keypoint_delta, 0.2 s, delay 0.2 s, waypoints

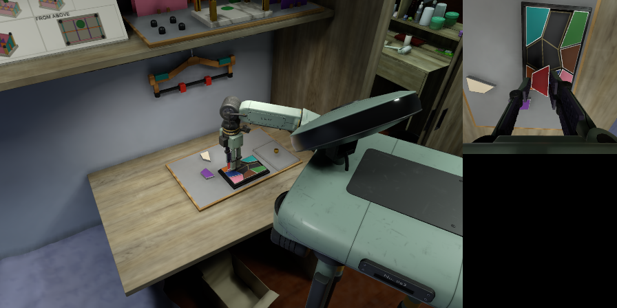R -16 866 1007, 0 100 -1, 59 0 -81, 33. Base. Camera 943, -1 63 77, 100 2 0

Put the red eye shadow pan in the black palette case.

R522506527503500496500500507 B500500500
